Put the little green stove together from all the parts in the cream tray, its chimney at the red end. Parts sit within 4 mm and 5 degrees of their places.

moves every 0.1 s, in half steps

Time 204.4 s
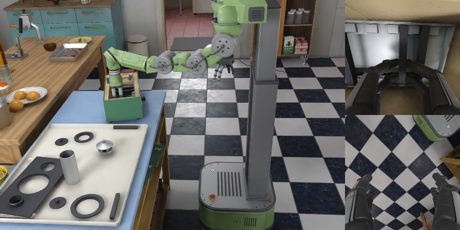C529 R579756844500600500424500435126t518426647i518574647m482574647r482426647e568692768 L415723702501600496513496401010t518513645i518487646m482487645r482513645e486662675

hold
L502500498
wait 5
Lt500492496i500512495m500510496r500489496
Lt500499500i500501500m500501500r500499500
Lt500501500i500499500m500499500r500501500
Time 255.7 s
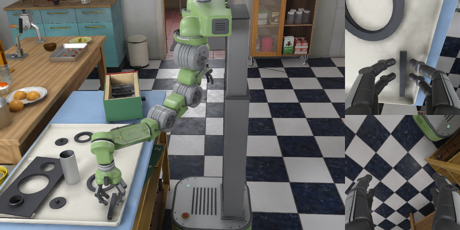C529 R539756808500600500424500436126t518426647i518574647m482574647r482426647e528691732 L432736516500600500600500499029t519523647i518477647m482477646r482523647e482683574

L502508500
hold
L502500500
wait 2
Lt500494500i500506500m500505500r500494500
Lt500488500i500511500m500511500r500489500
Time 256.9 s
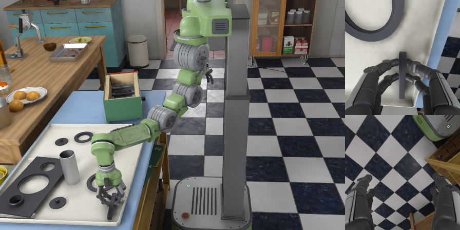C529 R539756808500600500424500436126t518426647i518574647m482574647r482426647e528691732 L432737516500600500600500499010t519513646i518487646m482486645r482513646e482683574

Li500521490m500520490
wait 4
L502496500
hold
hold
hold
L502484500
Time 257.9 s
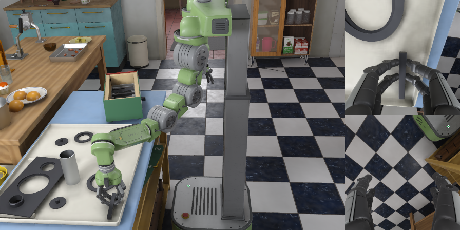C529 R539756808500600500424500436126t518426647i518574647m482574647r482426647e528691732 L432736516500600500600500499010t519513646i518487646m482487645r482513645e482683574

L502466500
L500438500
L502412502
L502388500
L502376500
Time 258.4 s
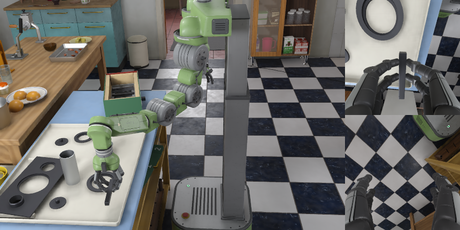C529 R539756808500600500424500436126t518426647i518574647m482574647r482426647e528691732 L432720516500600500600500499010t519513646i518487646m482487645r482513645e481675573

L498372502
Re500502500 L492380507500502498500e491402496
L474404523500506498500
L456434542500512500500
L437470564500518500500
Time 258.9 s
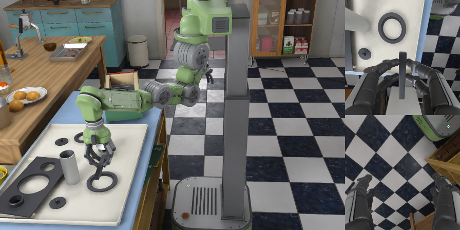C529 R539756808500600500424500436126t518426647i518574647m482574647r482426647e528691732 L425693522500600500600500494010t519513646i518487646m482487645r482513645e477655573

L421486579500522500500
L419496591502524500500
L422498595502524500500
L429498599500522502500
L434498604500524502500
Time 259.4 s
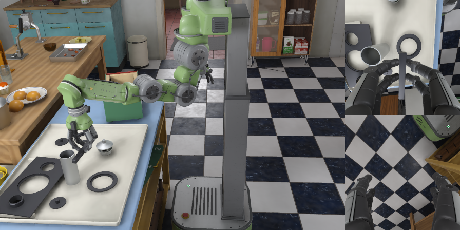C529 R539756808500600500424500435126t518426647i518574647m482574647r482426647e528691732 L405693546501600500596499473010t519513646i518487646m482487645r482513645e468652582

L439498607502524502500
L443496610502524500500e470502545
L450496614500524500500
L454498615500524500500
L460496618502522500500
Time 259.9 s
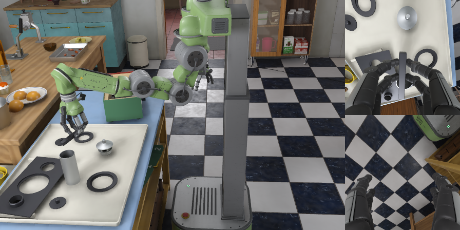C529 R539756808500600500424500435126t518426647i518574647m482574647r482426647e528692732 L390693575501600500588499453010t519513646i518487646m482487645r482513645e462652594

L467498620502522500500
L475498622502524502500
L479498622500524502500
L485496624500524500500e490502553
Re500496500 L490498627502524500500e490506553
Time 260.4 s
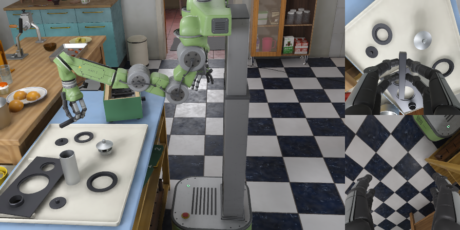C529 R539756808500600500424500435126t518426647i518574647m482574647r482426647e528692732 L384693607501600500577499436010t519513646i518487646m482487645r482513645e458651608

L499498627502524500500
L505498626502524500500
L511498625502524500500
L518496625502522500500
L524496624502522500500
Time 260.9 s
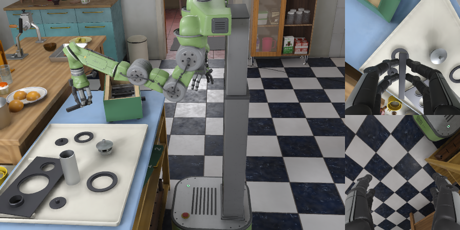C529 R539756808500600500424500436126t518426647i518574647m482574647r482426647e528692732 L386693640501600500562500421010t519513646i518487646m482487645r482513645e458651622

L530498623502524500500
L537498621500524500500e512504556
L541498620500524500500
L548498617502524500500
L554496616502524500500
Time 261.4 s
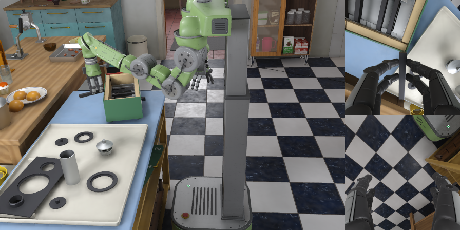C529 R539756808500600500424500435126t518426647i518574647m482574647r482426647e528692732 L396693672501600500543500410010t519513646i518487646m482487645r482513645e461651637

L563498612502524500500
L568496611502524500500
Re500498500 L573498606502524500500e528502551
L576498603500522500500e528502547
Re500496502 L581502596500522500500e531504546
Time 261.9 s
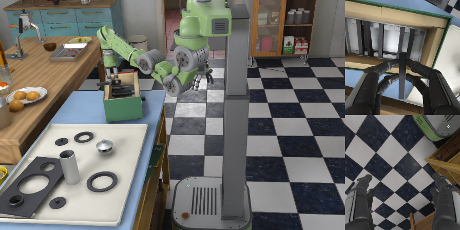C529 R539756808500600500424500436126t518426647i518574647m482574647r482426647e528692732 L414693701500600499524499403010t519513646i518487646m482487645r482513645e469650650

L581508588502522500500
L565532566502518498500
L546558541502512498500
L523580517
L509588504
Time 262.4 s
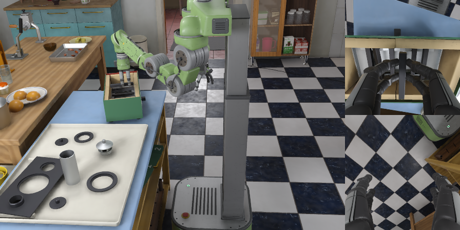C529 R539756808500600499424500436126t518426647i518574647m482574647r482426647e528691732 L426704713501600500512500401010t519513646i518487646m482487645r482513645e475657656

L502576498
L500556498
L500530498500500502500
hold
hold
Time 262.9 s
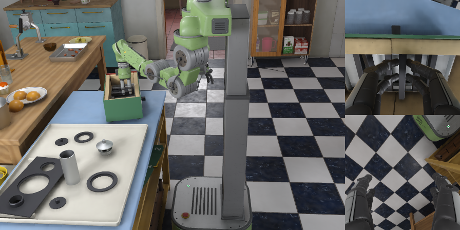C529 R539756808500600499424500436126t518426647i518574647m482574647r482426647e528691732 L426717714501600500512500401010t519513646i518487646m482487645r482513645e476665656

L503496497
hold
hold
L500500498
L500504498
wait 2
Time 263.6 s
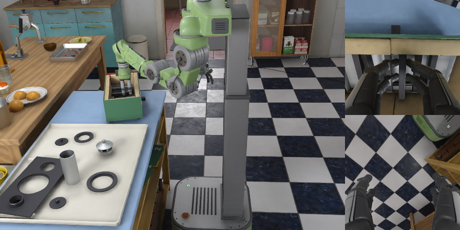C529 R539756808500600499424500436126t518426647i518574647m482574647r482426647e528691732 L426717713501600500512500401010t519513646i518487646m482487645r482513645e476665655

hold
hold
Li500521489m500520491
L503498497
hold
L503498497
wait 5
L501506496502498500500
L501514496
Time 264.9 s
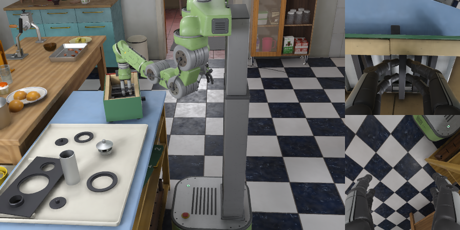C529 R539756808500600499424500436126t518426647i518574647m482574647r482426647e528691732 L426718713501600500513500401010t519513646i518487645m482487645r482513645e476666655

L501522496
L502522498
L502518498
L502510498
hold
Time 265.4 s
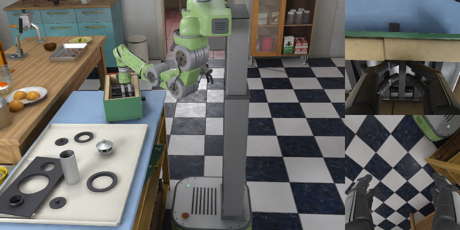C529 R539756808500600499424500436126t518426647i518574647m482574647r482426647e528691732 L426723713501600500513500401010t519513646i518487645m482487645r482513645e476669655

hold
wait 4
Lt500493497i500511495m500510496r500490496
Lt500499500i500501500m500501500r500499500
Lt500501500i500499500m500499500r500501500
Lt500502500i500499500m500498500r500501500
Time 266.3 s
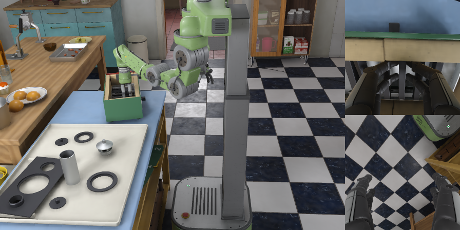C529 R539756808500600499424500436126t518426647i518574647m482574647r482426647e528691732 L426723713500600501513501401013t519514646i518485646m482485646r482514646e476669655

hold
hold
hold
hold
L503494497
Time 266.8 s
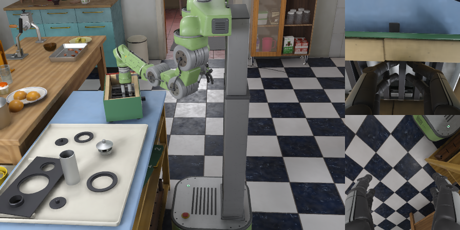C529 R539756808500600499424500436126t518426647i518574647m482574647r482426647e528691732 L426723713501600501513501401015t519516646i518485646m482484646r482515646e476669655

L503484497
L500478498
L500482498
L500488498t500501500i500499500r500502500
Li500498501m500499501
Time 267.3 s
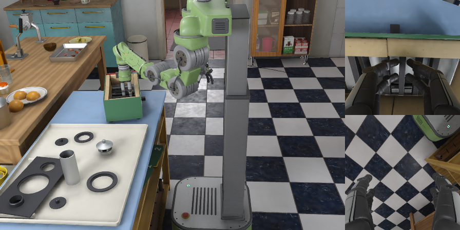C529 R539756808500600499424500436126t518426647i518574647m482574647r482426647e528691732 L426720713501600501513501401015t519516646i518485646m482484646r482515646e476667655

Lt500502501r500503501
Li500498501m500498501
hold
L502492498
L503480497
L501460496
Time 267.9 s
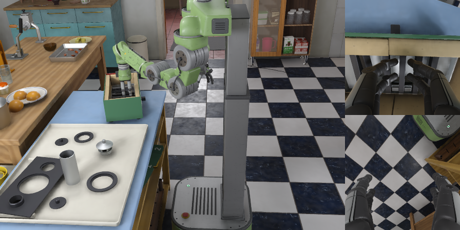C529 R539756808500600499424500436126t518426647i518574647m482574647r482426647e528691732 L426718713501600501513501401019t519518647i518483647m482482647r482517647e476666655

L499440496
L493424494
L488418489
L484422488
L484440488
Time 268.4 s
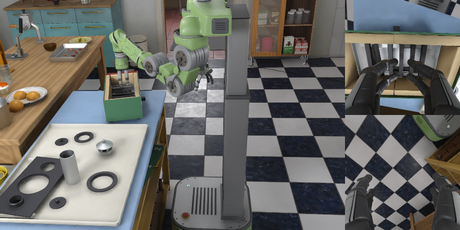C529 R539756808500600499424500436126t518426647i518574647m482574647r482426647e528691732 L424700712500600501513501401019t519518647i518483647m482482647r482518647e474655655

L490460490
L495478493
L499488496
hold
hold
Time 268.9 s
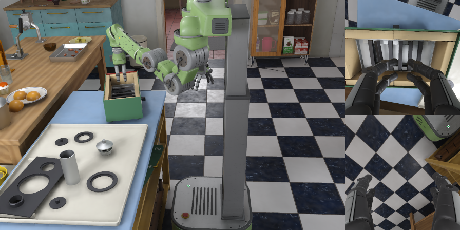C529 R539756808500600499424500436126t518426647i518574647m482574647r482426647e528691732 L422695710501600501513500401019t519518647i518483647m482482647r482518647e473650655

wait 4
Re500498502 L502490500t500501500i500498500m500499500r500501500e497500505
L500480508e494494509
Re500496502 L495480530504498501500i500499500e484492525
Re500496502 L490488553506496499500r500501500e477490538
L487504577509494498500
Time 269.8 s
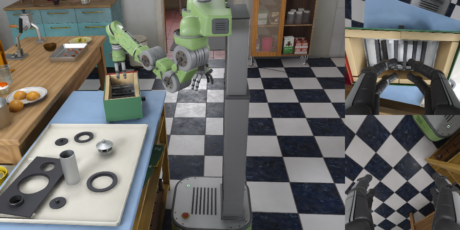C529 R539756808500600500424500435126t518426647i518574647m482574647r482426647e528691732 L421692717501600502515502401021t519519647i518481647m482481647r482518647e470649660

L485520587509492498500
L489544576508494500500
L494562554506496501500
L498578526504498501500
L500578508
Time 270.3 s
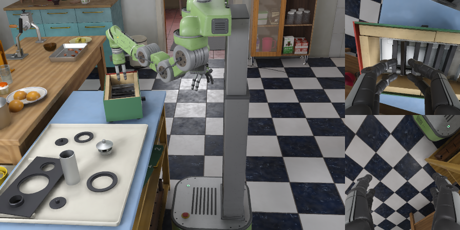C529 R539756808500600499424500435126t518426647i518574647m482574647r482426647e528691732 L418704733503600507519506402021t519519647i518481647m482481647r482519647e466650670

L502566498
L503546497
L502526498
L502510498
L502502498502500500500
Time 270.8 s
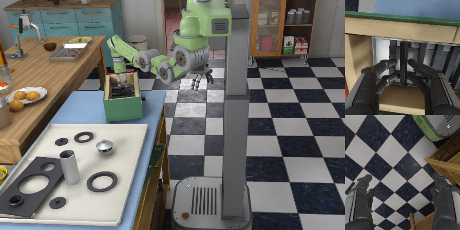C529 R539756808500600499424500436126t518426647i518574647m482574647r482426647e528691732 L418715734502600507519507402021t519519647i518481647m482481647r482519647e466656669

hold
hold
L501498496
hold
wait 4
L503508497
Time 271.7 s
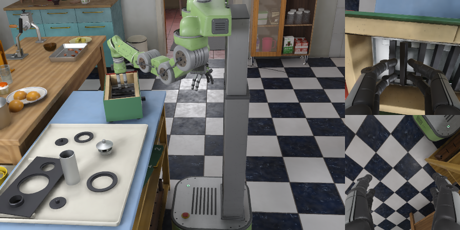C529 R539756808500600499424500436126t518426647i518574647m482574647r482426647e528691732 L418715734502600508519507402021t519519647i518481647m482481647r482519647e466657669

L503518497500500498500
L503526497
L500524498500500498500
L500518498
L500508498
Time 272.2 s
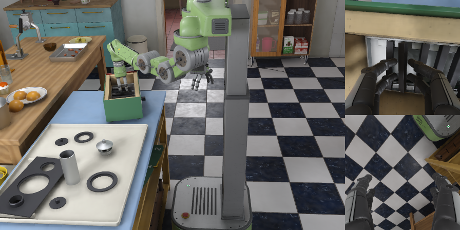C529 R539756808500600499424500436126t518426647i518574647m482574647r482426647e528691732 L418721734504600508519507402021t519519647i518481647m482481647r482519647e465658669

hold
L503500497
Li500499500
hold
Lt500497500i500502500m500502500r500497500
L502500498t500494500i500504500m500505500r500495500
L503502497r500495500
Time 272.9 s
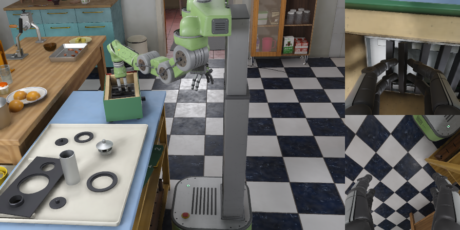C529 R539756808500600499424500436126t518426647i518574647m482574647r482426647e528691732 L418721734504600508519507402017t519516647i518483647m482483647r482517647e465658669

Lt500499500i500499500m500505500r500495500
Lt500496498i500506498m500506498r500494498
Lt500489495i500516493m500515493r500485493
Lt500483492i500525488m500524488r500477488
Lt500483492i500524489m500524488r500477488
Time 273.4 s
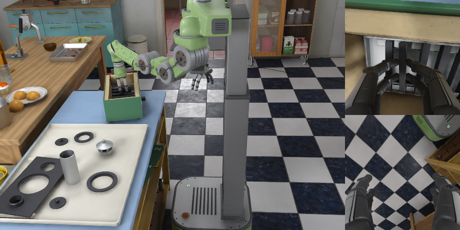C529 R539756808500600499424500436126t518426647i518574647m482574647r482426647e528691732 L418722733504600508519507402011t519513646i518486645m482487645r482514646e466659669

Li500521491m500520491r500477489
hold
hold
L502492498500502502500
L503488497500504502500
L503488495499508506500
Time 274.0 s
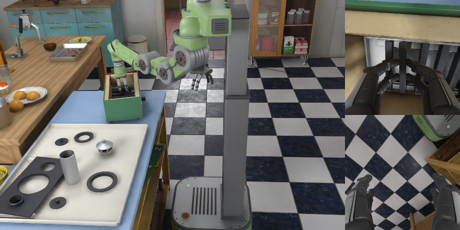C529 R539756808500600499424500436126t518426647i518574647m482574647r482426647e528691732 L418721733503600507517507402010t519513646i518487645m482487645r482514646e466659669

L504492491498512510500
L506496493498510508500
L503496495
L503498497500502502500
L501498496
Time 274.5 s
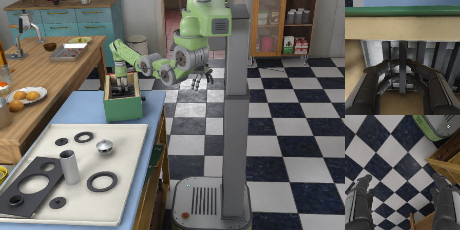C529 R539756808500600499424500436126t518426647i518574647m482574647r482426647e528691732 L419721732499600506511506401010t519513646i518487645m482487645r482514646e468661668

hold
hold
hold
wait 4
L502504498
L502510498
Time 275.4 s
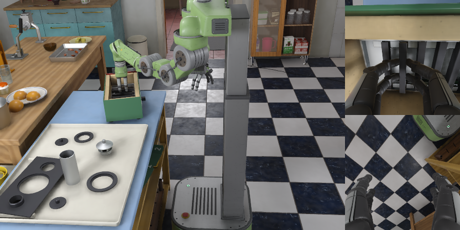C529 R539756808500600499424500436126t518426647i518574647m482574647r482426647e528691732 L418721732499600506511506401010t519513646i518487645m482487645r482514646e468661668

L503512497500498498500
L503508497
hold
Li500519492m500519492r500476488
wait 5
Lt500492497i500510497m500510497r500488495
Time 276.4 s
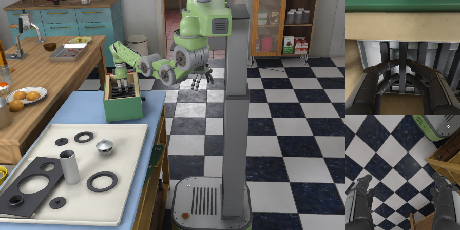C529 R539756808500600499424500436126t518426647i518574647m482574647r482426647e528691732 L419723732500600506512506401010t519513646i518487645m482487645r482513646e468662668

Lt500499500i500501500m500501500r500499500
Lt500501500i500499500m500499500r500501500
Lt500501500i500499500m500499500r500501500
Lt500501499i500499499m500499499r500501499
hold
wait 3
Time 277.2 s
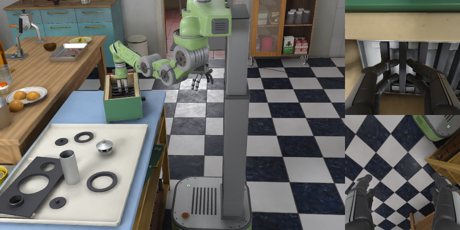C529 R539756808500600499424500436126t518426647i518574647m482574647r482426647e528691732 L419723732500600506512506401015t519516646i518484645m482485645r482516646e468662668

hold
L502492498
L502482498
L502476498
L503482497i500501500
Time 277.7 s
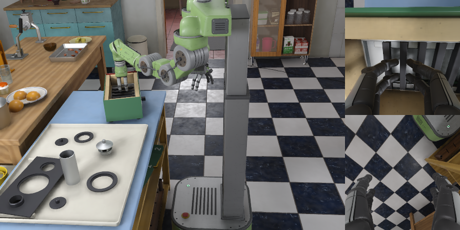C529 R539756808500600499424500436126t518426647i518574647m482574647r482426647e528691732 L419720732500600506512506401015t519516646i518484645m482485645r482516646e468661668

L501490496t500501500i500499501m500499501r500501500
Lt500502501m500498502r500502501
Li500498502
L502498498
Li500499501m500499500
L502490498t500506500i500494500m500494500r500506500
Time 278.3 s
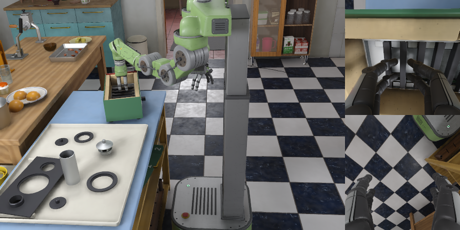C529 R539756808500600499424500436126t518426647i518574647m482574647r482426647e528691732 L419719732500600506512506401019t519518647i518482647m482482647r482518647e468660668

L503478497t500511500i500489500m500488500r500511500
L503452497t500516500i500484500m500484500r500516500
L503426497t500517500i500482500m500482500r500518500
L500402498t500518500i500481500m500481500r500519500
L497392495t500518500i500480500m500481500r500519500
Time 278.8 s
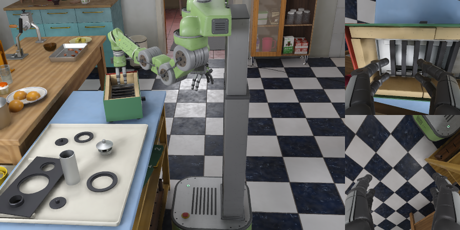C529 R539756808500600499424500436126t518426647i518574647m482574647r482426647e528691732 L418702732499600507512507401066t519542647i518460647m482460647r482541647e467653668

L483404484500492500500t500518500i500480500m500481500r500519500
L465432466500482502500t500514500i500485500m500485500r500515500
L443466442498470500500i500491499
L423486424498462500500
L413494411498456502500
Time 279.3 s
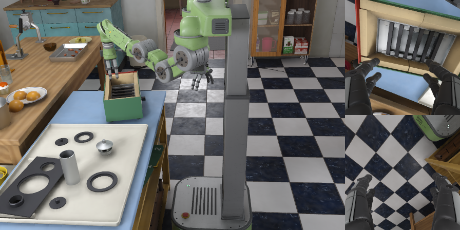C529 R539756808500600499424500436126t518426647i518574647m482574647r482426647e528691732 L405690720498600505534506406100t519558647i518442647m482442647r482558647e462642664

L415498403500452502500
L420498400500452502500
L424500397500454502500
L427498394498454502500
L432498391498452502500
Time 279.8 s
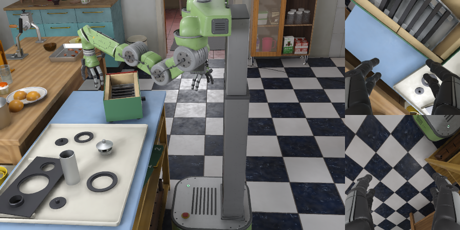C529 R539756808500600499424500436126t518426647i518574647m482574647r482426647e528691732 L386690697495600503567505426100t519558647i518442646m482442647r482558647e452640652

L437498388497452503500
L441498385499454504500
L446498382500454502500
L451498379500454502500
L457498378497454503500
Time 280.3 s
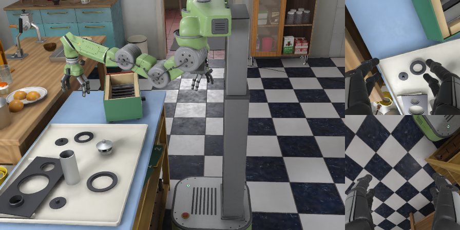C529 R539756808500600499424500436126t518426647i518574647m482574647r482426647e528691732 L369690664493600500593506464100t519558647i518442646m482442647r482558647e445639638

L462498377497452503500
L468498376498452502500
L473498373500454502500
L477498372500454502500
L484498369497454503500
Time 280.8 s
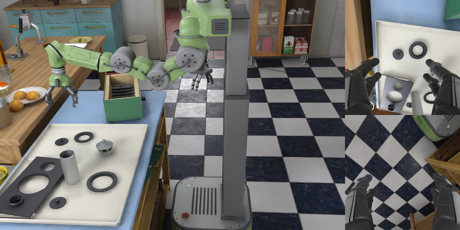C529 R539756808500600499424500436126t518426647i518574647m482574647r482426647e528691732 L361690632493600496600507505100t519558647i518442646m482442647r482558647e442637624

L488498370497452503500
L494500370497452503500
L500496369497454503500
L507498368498454502500
L512498370500454502500
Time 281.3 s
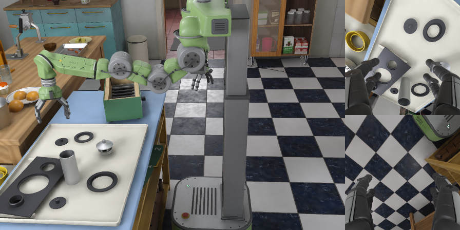C529 R539756808500600499424500436126t518426647i518574647m482574647r482426647e528691732 L360690598494599491589509545100t519558647i518442646m482442647r482558647e441637609

L516498370497454503500
L522498374497454503500
L526498373497452503500
L534498374498452502500
L538498375498454502500
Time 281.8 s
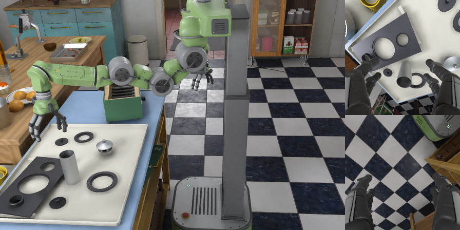C529 R539756808500600500424500436126t518426647i518574647m482574647r482426647e528691732 L366690565496599488562512578100t519558647i518442646m482442647r482558647e443637594

L543498378497454503500
L549500378495454503500
L555500381495454503500
L558498384495454503500
L564498387498452502500
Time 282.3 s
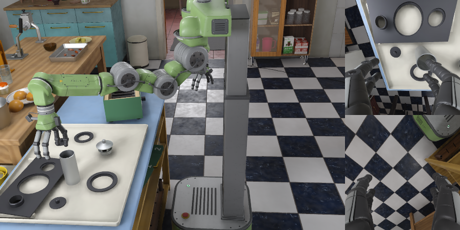C529 R539756808500600500424500436126t518426647i518574647m482574647r482426647e528691732 L379690534500599484525516596100t519558647i518442646m482442647r482558647e448637580

L569498390498454502500
L575498392495454503500
L578500396495454503500
L584498400495454503500
L587496402496454501500
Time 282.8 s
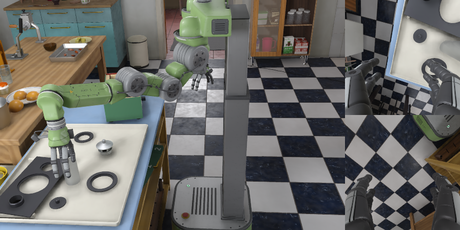C529 R539756808500600500424500436126t518426647i518574647m482574647r482426647e528691732 L397690509504598483487518598100t519558647i518442646m482442647r482558647e456637567

L585502412496456501500
L578510425496460501500
L558514449496472501500
L529508478
L507500497
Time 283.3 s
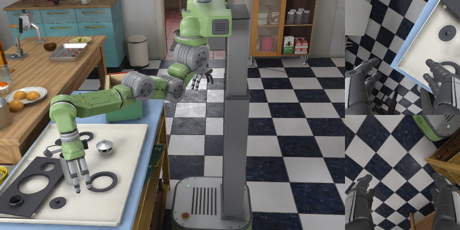C529 R539756808500600500424500436126t518426647i518574647m482574647r482426647e528691732 L413692493508598482460520589100t519558647i518442646m482442647r482558647e462638559

L500498502500500500500
hold
hold
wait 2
L502498502
L503498505
